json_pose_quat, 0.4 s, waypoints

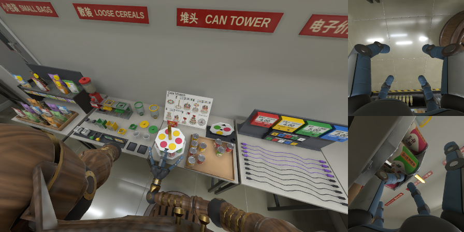R 438 163 99, 97 -4 25, -25 2 97, 19, tips 0 -20 178, 126 0 172, 0 18 178, -126 0 172. L 80 782 27, 0 0 -100, 64 -77 0, 120, tips 0 70 179, 69 0 179, 0 -69 179, -69 0 179. Base. Camera 109 22 934, 63 15 -76, 23 -97 0
{"right": {"position": [0.438, 0.163, 0.099], "rotation": [0.574, 0.441, 0.425, 0.543], "gripper": 0.019, "thumb": [0.000, -0.020, 0.178], "index": [0.126, 0.000, 0.172], "middle": [0.000, 0.018, 0.178], "ring": [-0.126, 0.000, 0.172]}, "left": {"position": [0.080, 0.782, 0.027], "rotation": [0.001, 0.940, 0.342, -0.002], "gripper": 0.120, "thumb": [0.000, 0.070, 0.179], "index": [0.069, 0.000, 0.179], "middle": [0.000, -0.069, 0.179], "ring": [-0.069, 0.000, 0.179]}, "base": [0.000, 0.000, 0.000]}

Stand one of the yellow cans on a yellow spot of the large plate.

{"right": {"position": [0.409, 0.164, 0.120], "rotation": [0.572, 0.437, 0.425, 0.548], "gripper": 0.071, "thumb": [0.000, -0.046, 0.179], "index": [0.144, 0.000, 0.158], "middle": [0.000, 0.046, 0.179], "ring": [-0.145, 0.000, 0.158]}, "left": {"position": [0.079, 0.782, 0.027], "gripper": 0.121, "index": [0.070, 0.000, 0.179], "middle": [0.000, -0.070, 0.179], "ring": [-0.070, 0.000, 0.179]}}
